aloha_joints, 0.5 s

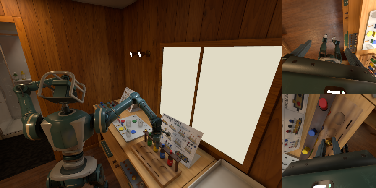R joints 120 49 80 109 -100 -69 -45, -53 -618 189, -3 -8 -100, -91 41 -1, 21. L joints 136 30 -104 94 -50 98 -119, 400 116 435, 0 0 -100, 0 -100 0, 110. Torso joints 467. Base. Camera -795 -366 893, 93 -15 -34, -16 -99 0
[2.379, 0.528, -1.822, 1.640, -0.873, 1.707, -2.069, 1.00, 2.087, 0.860, 1.401, 1.909, -1.750, -1.196, -0.783, 0.19, 0.467, 0.000, 0.000, 0.000]

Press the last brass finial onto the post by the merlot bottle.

[2.379, 0.528, -1.822, 1.640, -0.874, 1.708, -2.069, 1.00, 2.153, 1.208, 1.166, 1.388, -1.732, -1.398, -0.700, 0.00, 0.467, 0.000, 0.000, 0.000]
